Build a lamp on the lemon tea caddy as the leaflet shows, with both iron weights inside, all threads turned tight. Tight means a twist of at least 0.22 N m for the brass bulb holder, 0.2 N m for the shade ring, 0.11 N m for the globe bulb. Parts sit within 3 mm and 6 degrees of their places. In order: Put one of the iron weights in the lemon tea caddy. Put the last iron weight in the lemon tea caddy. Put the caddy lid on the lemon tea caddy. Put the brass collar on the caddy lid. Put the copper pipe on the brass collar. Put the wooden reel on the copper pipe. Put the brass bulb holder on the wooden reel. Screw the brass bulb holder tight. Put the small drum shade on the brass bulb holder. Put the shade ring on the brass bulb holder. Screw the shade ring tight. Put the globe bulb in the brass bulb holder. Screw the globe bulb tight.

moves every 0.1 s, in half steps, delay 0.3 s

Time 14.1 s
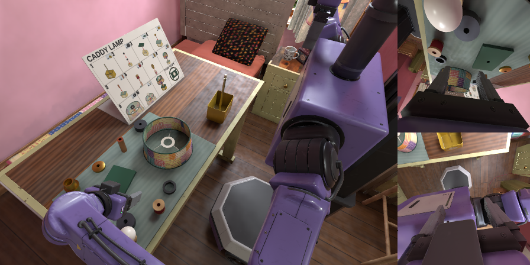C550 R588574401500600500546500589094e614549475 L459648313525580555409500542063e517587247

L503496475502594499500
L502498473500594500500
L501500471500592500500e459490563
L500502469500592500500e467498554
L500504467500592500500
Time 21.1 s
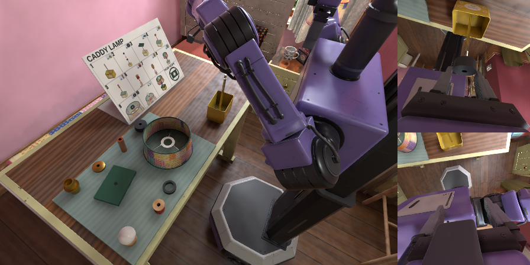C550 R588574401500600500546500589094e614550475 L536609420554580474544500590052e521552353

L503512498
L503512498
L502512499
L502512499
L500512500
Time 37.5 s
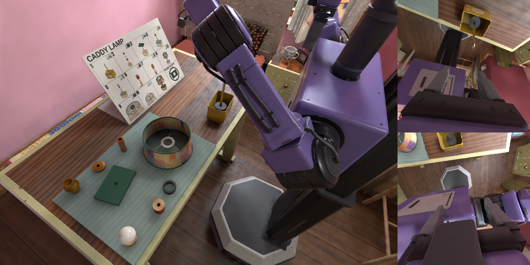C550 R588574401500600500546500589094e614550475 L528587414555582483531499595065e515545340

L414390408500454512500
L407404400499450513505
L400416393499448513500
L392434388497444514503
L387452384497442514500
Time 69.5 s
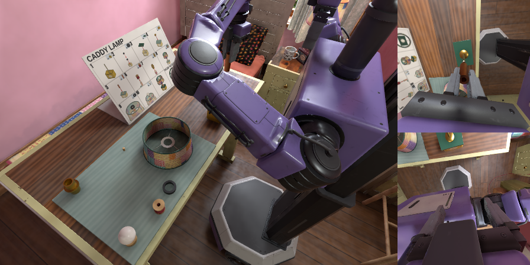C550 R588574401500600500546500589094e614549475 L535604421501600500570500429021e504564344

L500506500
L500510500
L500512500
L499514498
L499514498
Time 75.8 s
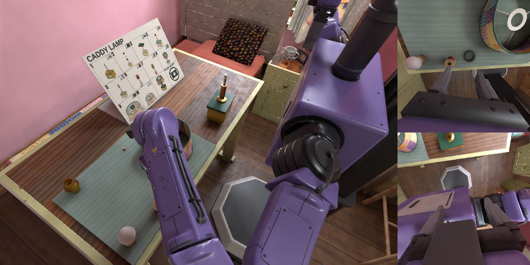C550 R588574401500600500546500589094e614550475 L483643317500600501566499575056e525593242

hold
hold
hold
hold
L500516500
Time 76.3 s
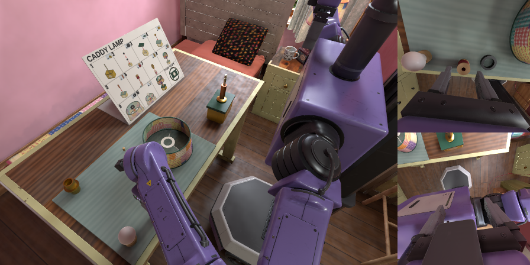C550 R588574401500600500546500589094e614550475 L480655310501600500559499581056e527594241

L501532502
L501550502
L500556500
L500552500
L500542500
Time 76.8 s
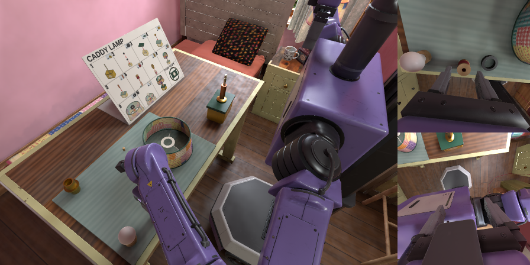C550 R588574401500600500546500589094e614550475 L480658310500600500559500581056e526594241

L500526500
L500512500
hold
hold
hold
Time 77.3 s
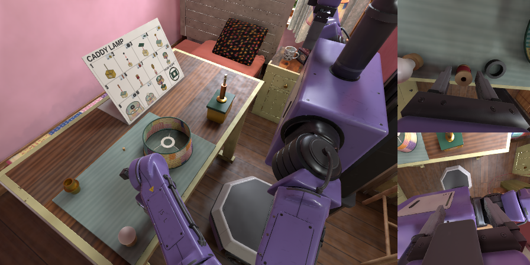C550 R588574401500600500546500589094e614550475 L480667310500600500559500581056e525594242

L500500500500500500467
hold
hold
hold
L501488502500498500500
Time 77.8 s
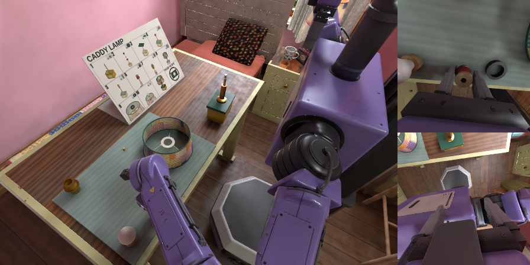C550 R588574401500600500546500589094e614550475 L480667310500600500559500581035e525594242

L502464503
L509432518501492502500
L519402542501482502500
L535390570500468500500
L545388594499458498500
L556396611499450498500
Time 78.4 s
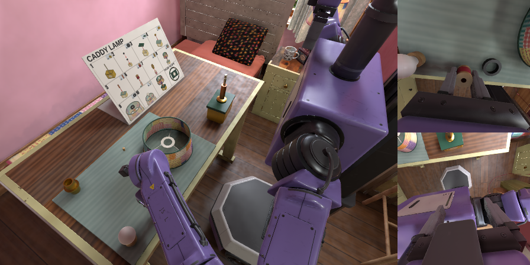C550 R588574401500600500546500589094e614550475 L481658312499600501555500583035e526594241

L559406621499446498500
L564414628500444500500e408434586
L566420631500442500500e408430602
L568424634502440499500
L569430636502438499500
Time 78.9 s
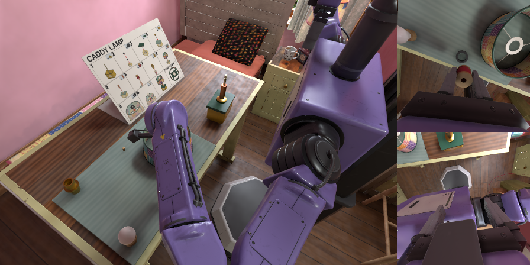C550 R588574401500600500546500589094e614549474 L491637334499600500525500597035e511585252

L570434638502438499500
L571438640502436499500
L572440641502436499500e482404651
L572442644502436499500e499410652
L572446644502436499500e516418653
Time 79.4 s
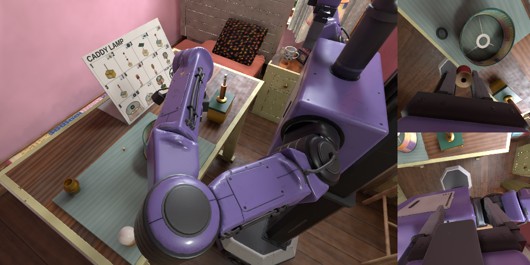C550 R588574401500600500546500589094e614549474 L505623361499600499482500598035e497566278

L573450646502436499500e534422651
L573456646502434499500e549430649
L574460647503434501500e560440649
L574470647503434501500e570454645
L574482647503434501500e578468642
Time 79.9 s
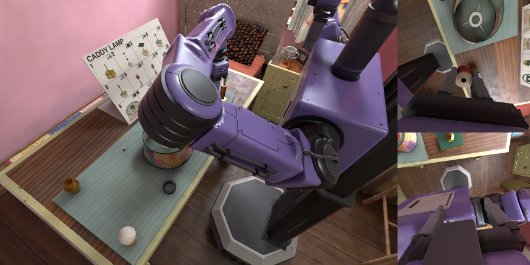C550 R588574401500600500546500589094e614550474 L519612390500600499441501581035e500549309

L565502629503442501500e573486624
L550522598503456501500
L532530562504472500500
L515524531
hold
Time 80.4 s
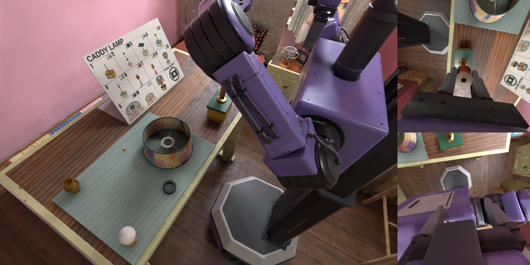C550 R588574401500600500546500589094e614549474 L533609417499600498413500549035e515543337

hold
L500500500500500500500
hold
hold
L500500500
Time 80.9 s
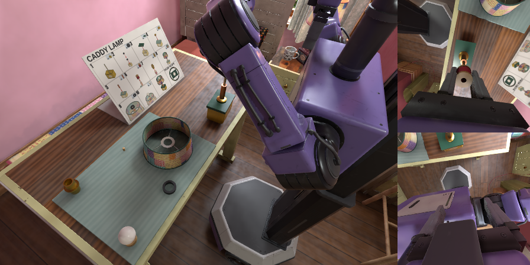C550 R588574401500600500546500589094e614550475 L535612421500600500410500543035e516544340

L500504500
L500510500
L501514502
L501514502
L500514500
L500514500
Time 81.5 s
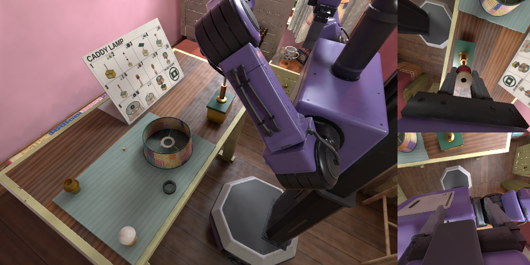C550 R588574401500600500546500589094e614550475 L535613421500600500410500543035e516544340

L499516498
L502516499
L502516499
L500514500
L500514500
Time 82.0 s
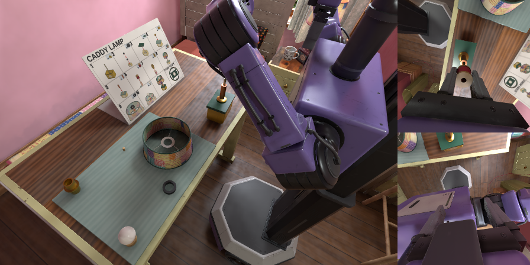C550 R588574401500600500546500589094e614550475 L535616421500600500410500543035e516545341

L500514500
L500514500
L500514500
L500514500
L500514500
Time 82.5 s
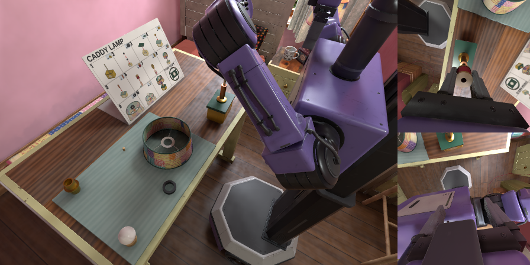C550 R588574401500600500546500589094e614550475 L535619421500600500410500543035e516546342

L500514500
L500514500
L500514500
L500514500
L500514500
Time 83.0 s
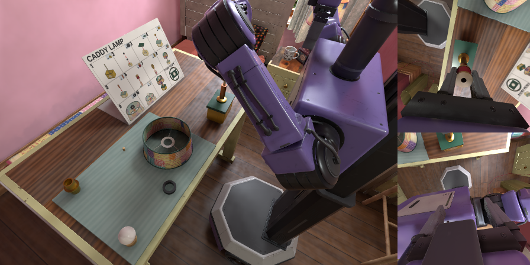C550 R588574401500600500546500589094e614550475 L535622421500600500410500543035e515546342

L500514500e492510503
L500514500
L500514500
L500514500
L500514500
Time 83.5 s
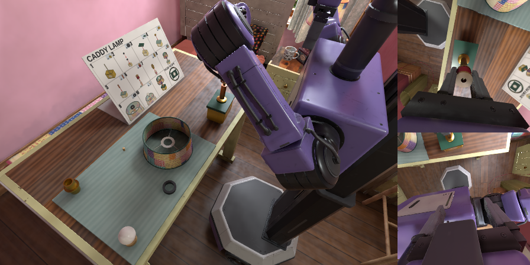C550 R588574401500600500546500589094e614549475 L535625421500600500410500544035e514548343

L500514500
L500514500
hold
hold
hold
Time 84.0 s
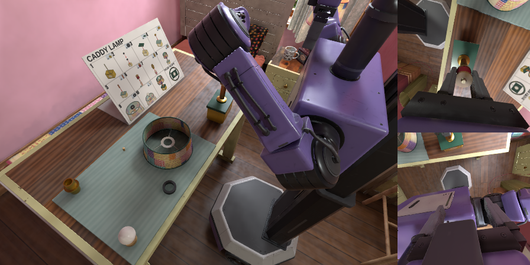C550 R588574401500600500546500589094e614549475 L535628421500600500410500543035e514549344

hold
L502500499500500500511
hold
hold
L500500500
L500484500
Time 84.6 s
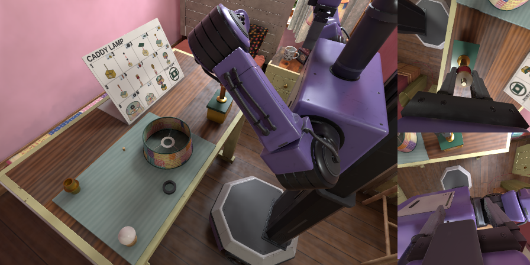C550 R588574401500600500546500589094e614549475 L535629421500600500410500543046e514549344

L500458500
L492432495
L480420484
L454428465e483478447
L422444440e464486424
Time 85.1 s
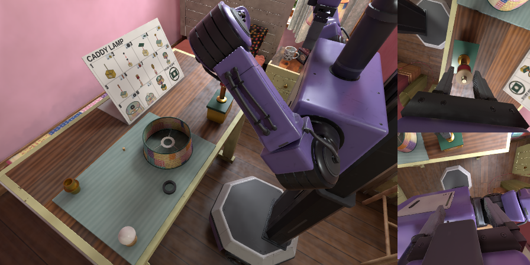C550 R588574401500600500546500589094e614549475 L535624421500600500410500543046e515547343

L394464418e449496404
L377482405e447504394
L372494398e449512393
L371502399e455520394
L371506399e459526398
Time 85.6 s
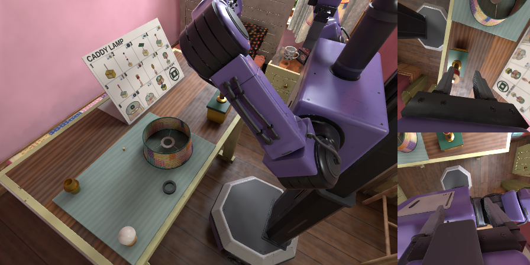C550 R588574401500600500546500589094e614550475 L520613409500600501410500544046e508544327

L371512399e466532401
L370516398498500501503e471536405
L370520398e475540412
L370522398e479542418
L371524399e485542427
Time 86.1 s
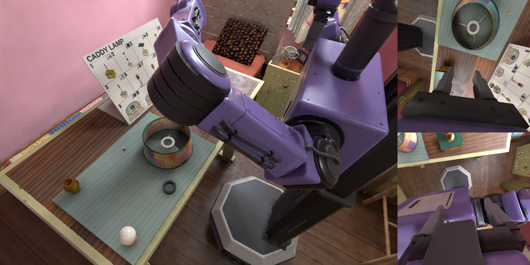C550 R588574401500600500546500589094e614550475 L493614389500600501410500544049e500549306

L372526398e487544435
L373528400e490544443
L373530400e489544453
L372532401e490544461
L372536401e489542471
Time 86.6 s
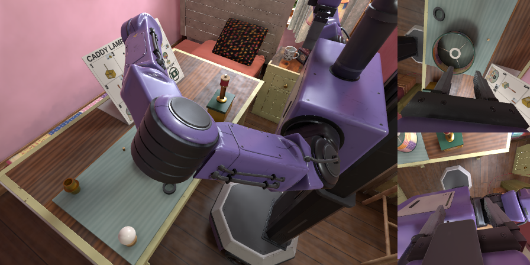C550 R588574401500600500546500589094e614550475 L467618369500600501410500543049e497558290

L374538402e489542479
L374542402e486542490
L377546402498500501500e484542501
L377554402e481542514
L378560404e478548525
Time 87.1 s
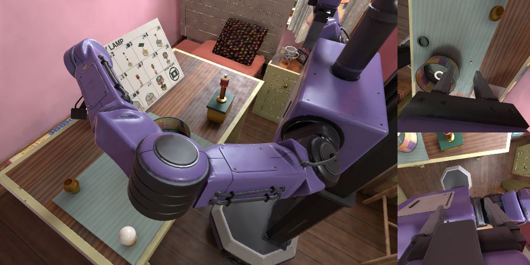C550 R588574401500600500546500589094e614549475 L442625349500600501410500544049e494567284

L384570410
L391580417
L412586432
L438584454
L465566475
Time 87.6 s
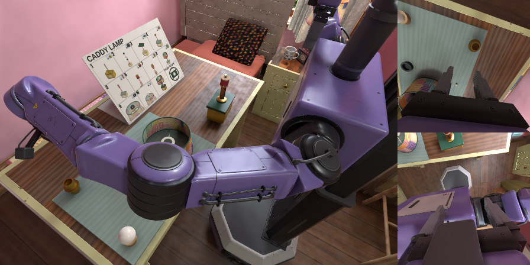C550 R588574401500600500546500589094e614549475 L417637330501600500410501543049e490577290

hold
L493516497
hold
hold
hold
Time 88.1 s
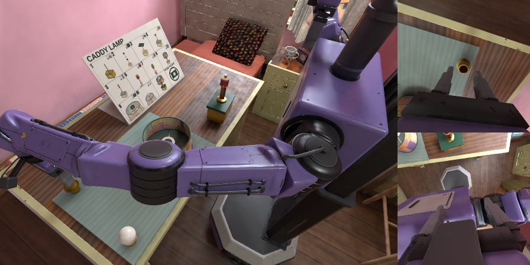C550 R588574401500600500546500589094e614549475 L409649324500600500410500543049e488584296

L501516502
L502530503
L504548502
L501554502
L500550500
L500540500
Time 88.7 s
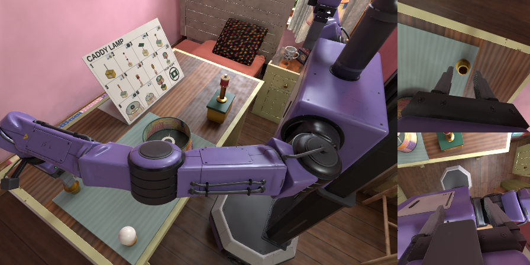C550 R588574401500600500546500589094e614549475 L409652324500600500410500543049e488586297

L500524500
hold
hold
hold
L500500500500500500469
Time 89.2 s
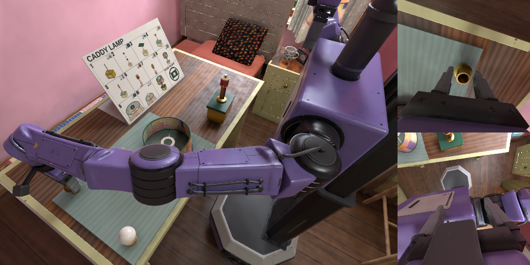C550 R588574401500600500546500589094e614549475 L409661324500600500410500544049e487589298

hold
hold
hold
L503496501
L504474502
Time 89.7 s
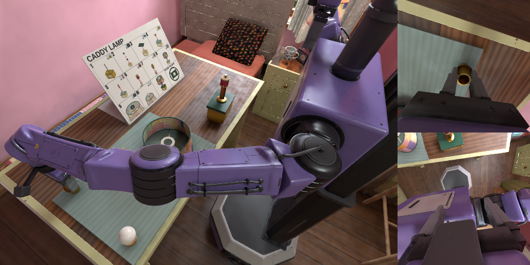C550 R588574401500600500546500589094e614549475 L409661324500600500410500543030e487589298

L512448504500498500500
L537416514e512450443
L570398529500496500500
L600392543500494500500
L621398554500492500500
L632410563501490497500
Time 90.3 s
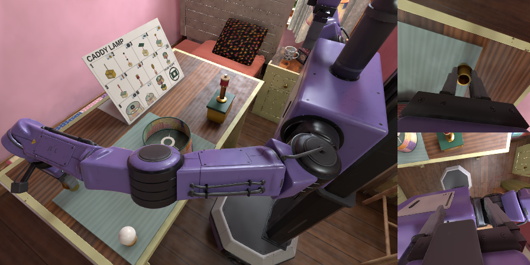C550 R588574401500600500546500589094e614549475 L412653325500600500410500543030e489582290

L636420570500490496500
L637426575500490496500e527454471
L637432579501490497500e521458484
L639436583499490498500e518458496
L637438586499490498500e515452512
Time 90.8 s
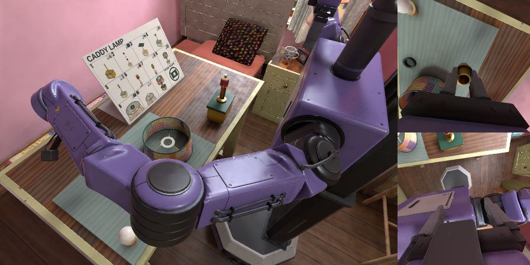C550 R588574401500600500546500589094e614549475 L437633337499600500407499537030e496570277

L637442591499490498500e512448526
L634444593501490497500
L634446597501490497500
L633448598501490497500
L630452602499490498500e515436576
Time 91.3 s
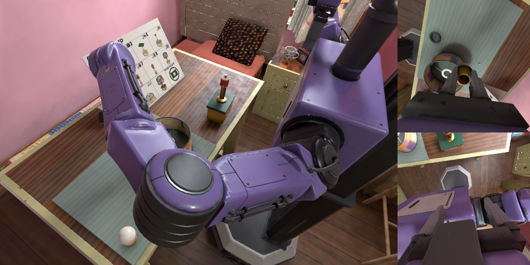C550 R588574401500600500546500589094e614550474 L464621354499600500405499530030e499560279

L630454605499490498500e517440586
L629458611502490499500e520442596
L626460614502490499500e530442604
L626462617502490499500e537448611
L622464619502490499500e544454619
